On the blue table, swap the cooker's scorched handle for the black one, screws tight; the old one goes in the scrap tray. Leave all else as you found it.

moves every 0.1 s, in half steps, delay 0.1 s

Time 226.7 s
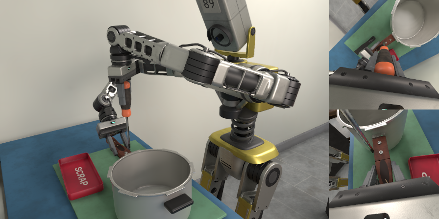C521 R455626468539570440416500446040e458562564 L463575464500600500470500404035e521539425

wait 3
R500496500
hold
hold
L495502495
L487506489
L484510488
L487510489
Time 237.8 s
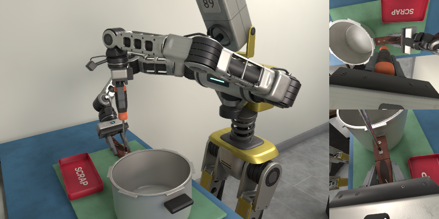C521 R455626468538571441416500446040e458561564 L460577462500600499490501599035e523532427

L502500499500618500500
L500500500500618500500
L500498500500620500500e498506501
L500498500500620500500
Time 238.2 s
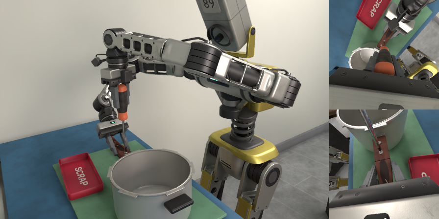C521 R455626468538571441416500446040e458561564 L460577461500600500570500572035e522535426

L502498499500618500500
L502500499500618500500
L500500500500618500500
L500498500500618500500
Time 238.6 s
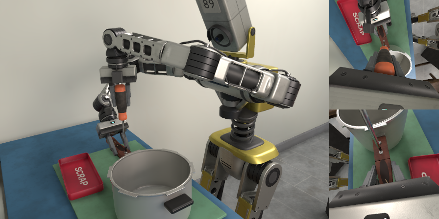C521 R455626468538571441416500446040e458562564 L460577461500600500600500492035e522537425

L500498500500620500500
L501500502500612500500
L501508502500570500500
L500512500500518500500
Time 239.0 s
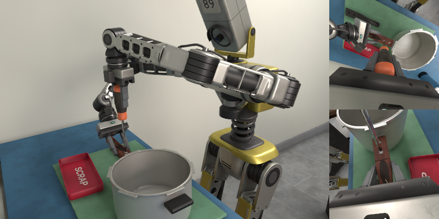C521 R455626468538571441416500446040e458562564 L460577461500600500559500419035e521539425

L502508499500456500500
L500504500500406500500
L500502500498384501500
L500502500498380501500
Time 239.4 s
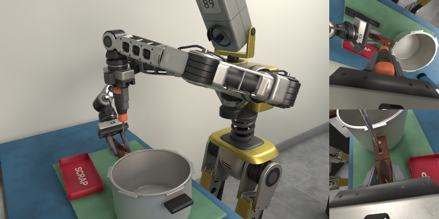C521 R455626468538571441416500446040e458562564 L460578461500600501576500434035e521539425

L502502499498380501500e506484500
L502502499500380500500
L502502499500380500500
L500502500498382499500
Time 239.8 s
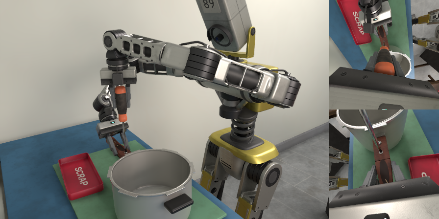C521 R455626468538571441416500446040e458561564 L460578461500600501599500517035e522537425

L500502500499382498500
L502502499499380498500
L502502501498380501500
L502502501498382499500
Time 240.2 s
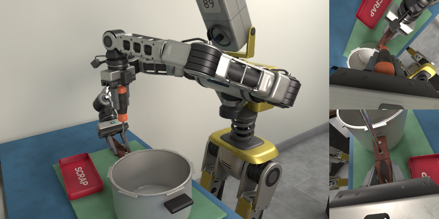C521 R455626468538571441416500446040e458561564 L460578461500600501550500587035e522535426

L500502500499382498500e505484511
L500502500499382498500
L501502502499382498500
L502502501500380500500
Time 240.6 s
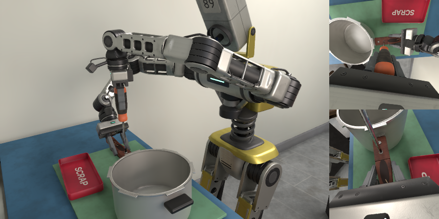C521 R455626468538571441416500446040e458561564 L460578461500600500465500594035e523531427

L502502499500380500500
L500502500500382500500
L500502500499382498500
L500502500500382500500
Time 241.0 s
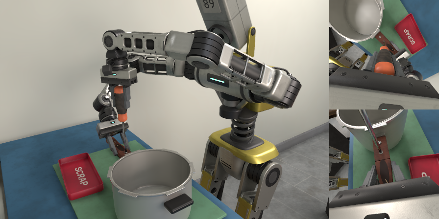C521 R455626468538571441416500446040e458561564 L460578461500600500405500533035e524529429

L500502500500382500500
L500502500500388500500e506482515
L501502502500430500500
L501502502500474500500
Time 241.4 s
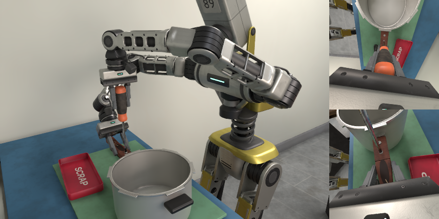C521 R455626468538571441416500446040e458561564 L460578461500600500414500450035e526525432

hold
L500502500
hold
L500496500
L500490500500510500500
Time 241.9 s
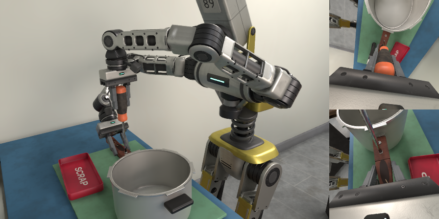C521 R455626468538571441416500446040e458561564 L460578461500600500420500440035e526525432

L501488502500550500500
L501494502500594500500
L502498499500614500500
L502498499500618500500
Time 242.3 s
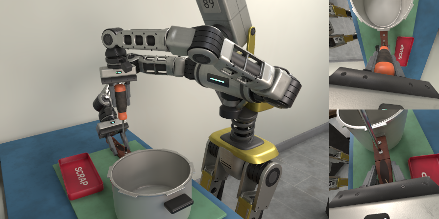C521 R455626468538571441416500446040e458561564 L460577462501600500402501482035e525526432

L502498501500618500500
L501498502500618500500
L500500500502618499500
L500500500502618499500
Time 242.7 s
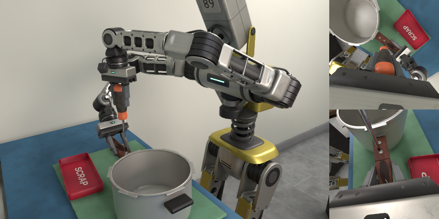C521 R455626468538571441416500446040e458561564 L460577462500600499423501564035e524529429

L502500501500618500500
L502498501501620502500
L502498499501620502500
L501498498500618500500
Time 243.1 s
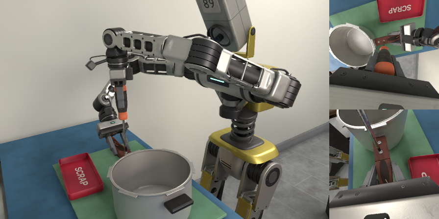C521 R455626468538571441416500446040e458561564 L460577462500600500501500600035e523532427

L502500499500618500500
L501500502500618500500e498506499
L500498500500618500500
L500498500500620500500
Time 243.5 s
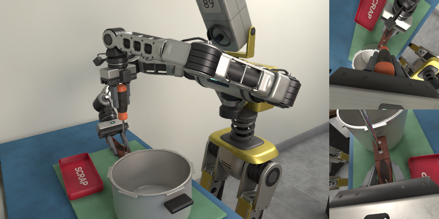C521 R455626468538571441416500446040e458561564 L460577461500600500577500564035e522535426

L500500500500620500500
L502500499500618500500
L502498499500618500500
L500498500500618500500
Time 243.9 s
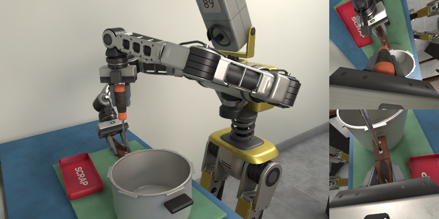C521 R455626468538571441416500446040e458561564 L460577461500600500598500481035e521537425

L500500500500620500500
L500500500500612500500
L500506500500570500500
L501512502500518500500
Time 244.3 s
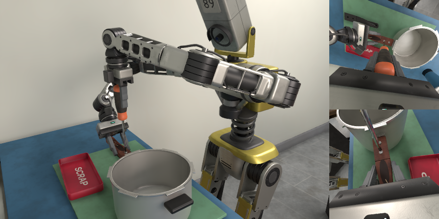C521 R455626468538571441416500446040e458561564 L460577461500600500553500415035e521539425

L502510501500456500500
L502504499498406501500
L500502500500384500500
L500502500500380500500
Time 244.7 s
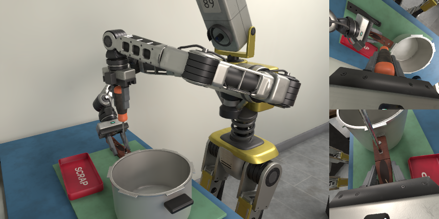C521 R455626468538571441416500446040e458561564 L460578461500600500582500443035e521539425

L500502500498380501500e507484502
L502502499498380501500
L502502499498380501500
L502502499500382500500
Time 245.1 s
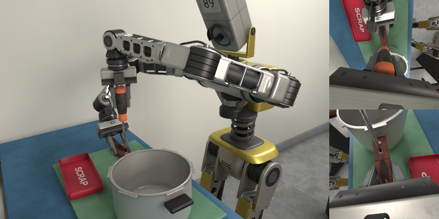C521 R455626468538571441416500446040e458561564 L460578461500600500596500528035e522537425

L500502500499382498500
L500502500499380498500
L501502502498380499500
L502502501498382499500
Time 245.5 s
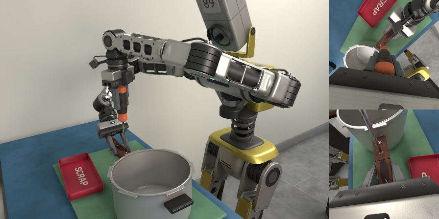C521 R455626468538571441416500446040e458561564 L460578461500600500540500592035e522535426

L502502499500382500500e506484507
L502502499500382500500
L500502500499382498500
L501502502499380498500
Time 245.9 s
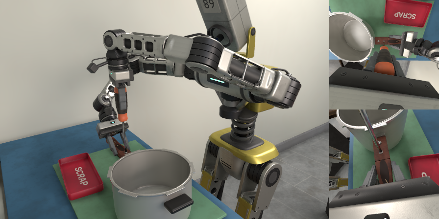C521 R455626468538571441416500446040e458562564 L460578461500600500455500589035e524532427

L501502502500380500500
L500502500500382500500
L500502500500382500500
L500502500500382500500
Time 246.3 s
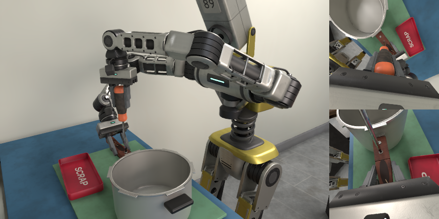C521 R455626468538571441416500446040e458562564 L460578461500600500402500522035e524529429

L500502500500382500500e508482512
L500502500500388500500
L501502502500430500500
L500502500500474500500
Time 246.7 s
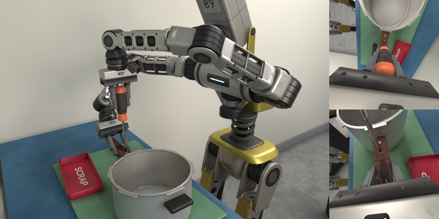C521 R455626468538571441416500446040e458561564 L460578461500600500417500444035e526526431

hold
hold
L501496502
L501490502500510500500
L501488502500550500500
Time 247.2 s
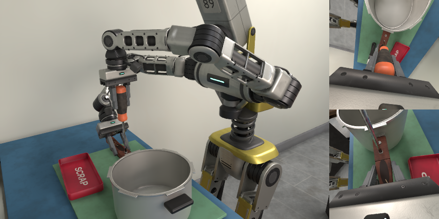C521 R455626468538571441416500446040e458562564 L460578461500600500420500440035e526525432

L500494500500594500500
L502498499500614500500
L502498499500618500500
L502498499500618500500
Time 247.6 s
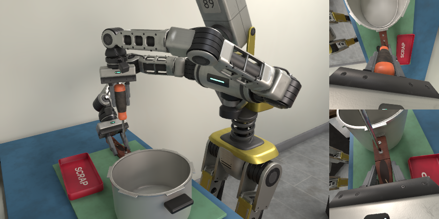C521 R455626468538571441416500446040e458561564 L460577461500600500400500493035e525527431

L500500500500618500500
L501500502500618500500
L501498502500618500500
L502498499500620500500
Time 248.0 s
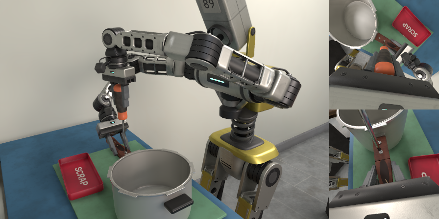C521 R455626468538571441416500446040e458561564 L460577461500600500431501572035e524530429

L502500499500620500500
L502500501502618499500
L502498499502618499500e498506494
L499498498500618500500
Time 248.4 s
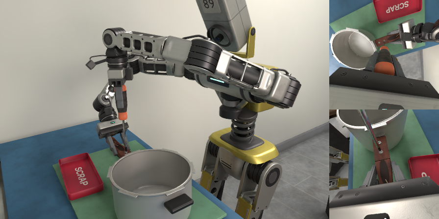C521 R455626468538571441416500446040e458561564 L460577462500600500512500599035e523533427

L500500500501618502500
L501500502500620500500
L502498499500620500500
L502500499500618500500
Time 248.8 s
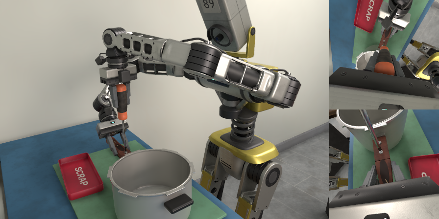C521 R455626468538571441416500446040e458561564 L460577461500600500584500554035e522535426

L500500500500618500500
L501498502500618500500
L500498500500618500500
L500498500500620500500
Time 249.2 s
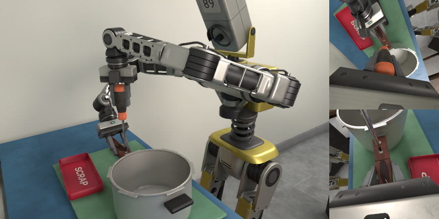C521 R455626468538571441416500446040e458561564 L460577461500600500596500470035e521538425

L500500500500612500500
L502508501500570500500
L502512499500518500500
L500508500500456500500
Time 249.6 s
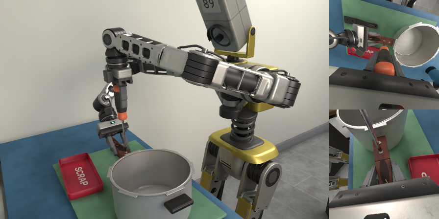C521 R455626468538571441416500446040e458561564 L460577461500600500551500414035e520540425

L500504500500408500500
L500502500498384501500
L502502499498380501500e506486500
L502502499498380501500
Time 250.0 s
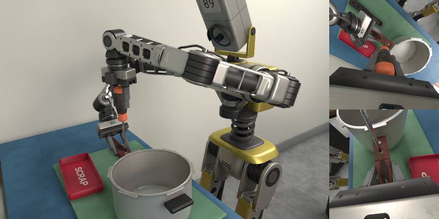C521 R455626468538571441416500446040e458561564 L460578461500600501588500452035e521539425

L502502499500380500500
L500502500500380500500
L501502502499380498500
L501502502498380499500
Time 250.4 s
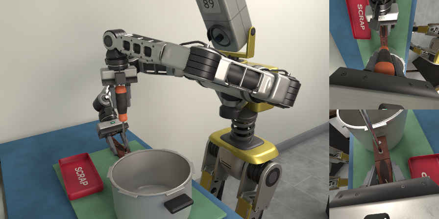C521 R455626468538571441416500446040e458562564 L460578461500600501593500538035e522537425

L501502502498382501500
L502502499500382500500e505484505
L502502499500382500500
L500502500499382498500
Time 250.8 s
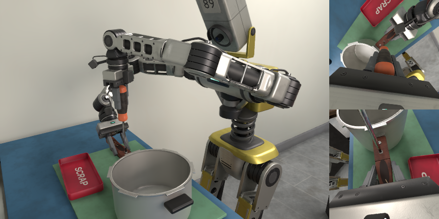C521 R455626468538571441416500446040e458562564 L460578461499600500530500595035e523534426

L500502500499380498500
L501502502499380498500
L502502501500382500500
L500502500500382500500
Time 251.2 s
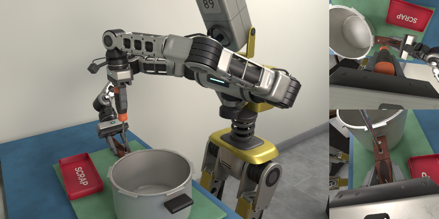C521 R455626468538571441416500446040e458562564 L460578461500600500445500584035e523531428

L500502500500382500500
L500502500500380500500e506482513
L500502500500380500500
L500502500500382500500
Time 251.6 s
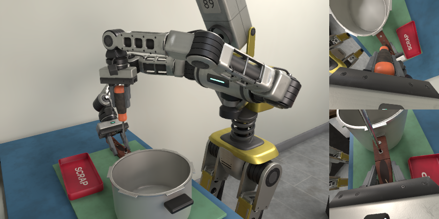C521 R455626468538571441416500446040e458562564 L460578461500600500401500511035e525528429

L500502500500390500500
L500502500500430500500
L500502500500474500500
hold
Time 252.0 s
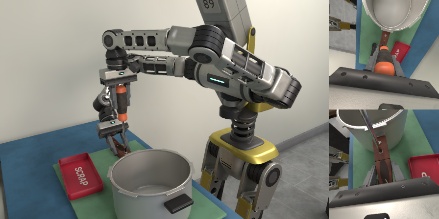C521 R455626468538571441416500446040e458562564 L460578461500600500419500442035e526525431

hold
L501496502
L501490502500510500500
L500488500500550500500
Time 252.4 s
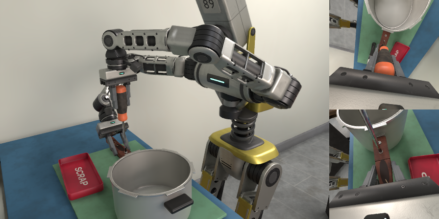C521 R455626468538571441416500446040e458562564 L460578461500600500420500441035e526525432

L500494500500592500500
L500498500500614500500
L500498500500618500500
L502498499500618500500
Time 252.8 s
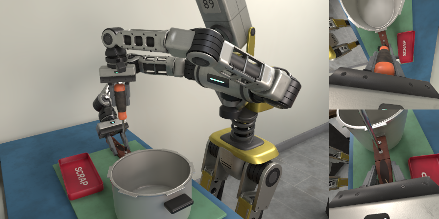C521 R455626468538571441416500446040e458562564 L460577461500600500400500504035e525527431

L502500501500618500500
L502500501500620500500
L501498502500620500500
L502498499500618500500
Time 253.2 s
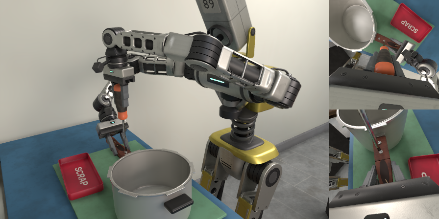C521 R455626468538571441416500446040e458562564 L460577461500600500439501580035e524530429

L502500499500618500500
L502500499500618500500e498506494
L500498500500618500500
L500498500500618500500
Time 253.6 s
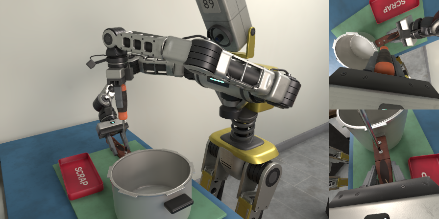C521 R455626468538571441416500446040e458562564 L460577461500600499522501598035e523533427

L500500500502618499500
L502500499500620500500
L502498499500620500500
L500498500500618500500
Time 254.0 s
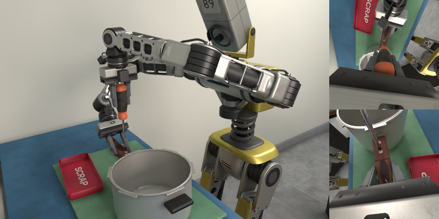C521 R455626468538571441416500446040e458562564 L460577461500600500589500545035e522535426

L500500500500618500500
L501500502500618500500
L500500500500618500500
L500498500500620500500
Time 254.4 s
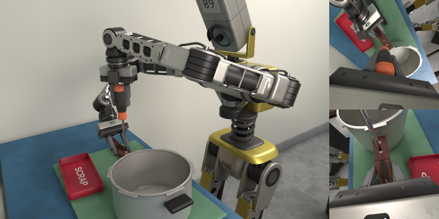C521 R455626468538571441416500446040e458562564 L460577461500600500592500460035e521538425

L502500499500612500500
L502506499500570500500
L500512500500518500500
L501508502500456500500
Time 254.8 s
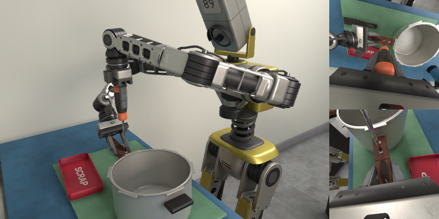C521 R455626468538571441416500446040e458562564 L460578461500600501550500413035e520540425

L501504502498406501500
L500502500498384501500e503486503
L500502500500380500500
L502502499500380500500
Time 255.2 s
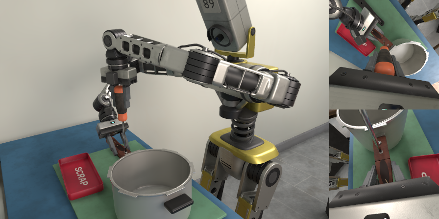C521 R455626468538571441416500446040e458562564 L460578461500600500593500463035e521539425

L502502499498380501500
L502502499498380501500
L500502500500380500500
L500502500499382498500
